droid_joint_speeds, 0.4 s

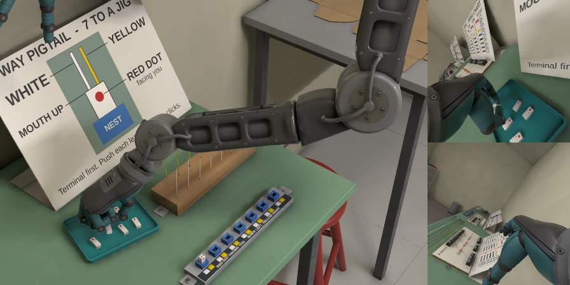R joints 9 7 -26 129 -8 -75 19, 517 -79 404, 40 8 -91, 90 16 41, 96, tips 15 -12 123, 21 106 124, 4 106 125, -13 107 122. L joints 12 14 -51 79 -9 -44 43, 472 25 28, 5 0 -100, -96 28 -5, 0, tips 17 -34 107, 19 -55 108, 7 -44 64, -10 -42 56. Torso joints 543. Base. Camera 830 818 941, -47 -61 -64, -79 62 -1

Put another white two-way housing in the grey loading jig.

[0.00, 0.00, 0.00, 0.00, 0.00, 0.00, 0.00, 0.00, 0.000, 0.000, 0.000, 0.000, 0.000, 0.000, 0.000, 0.000, 0.000, 0.000, 0.000, 0.000, -0.45, 0.34, 0.36, 0.41, 0.14, 0.85, 0.38, 1.00, 0.000, 0.000, 0.000, 0.000, 0.000, 0.000, 0.000, 0.000, 0.000, -0.003, -0.002, -0.001, 0.000, 0.000, 0.000, 0.000]
